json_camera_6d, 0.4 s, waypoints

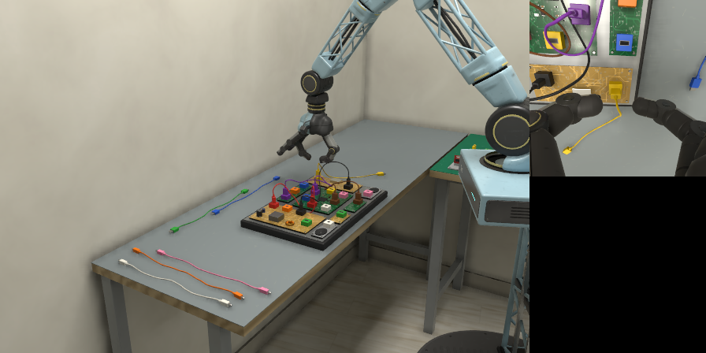R 175 -57 1881, 2 92 40, -82 -22 53, 34, tips 0 -30 158, 30 126 156, 0 28 160, -30 125 156. Base. Camera 739, -3 -93 -36
{"arm": {"position": [0.175, -0.057, 1.881], "rotation": [-0.568, 0.340, -0.750, -0.823, -0.216, 0.525], "gripper": 0.034, "thumb": [0.000, -0.030, 0.158], "index": [0.030, 0.126, 0.156], "middle": [0.000, 0.028, 0.160], "ring": [-0.030, 0.125, 0.156]}, "base": [0.000, 0.000, 0.000]}

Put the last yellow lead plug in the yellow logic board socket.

{"arm": {"position": [0.173, -0.065, 1.876], "rotation": [-0.568, 0.334, -0.752, -0.823, -0.213, 0.527], "gripper": 0.034, "thumb": [0.000, -0.030, 0.158], "index": [0.030, 0.125, 0.156], "middle": [0.000, 0.028, 0.160], "ring": [-0.030, 0.125, 0.157]}, "base": [0.000, 0.000, 0.000]}
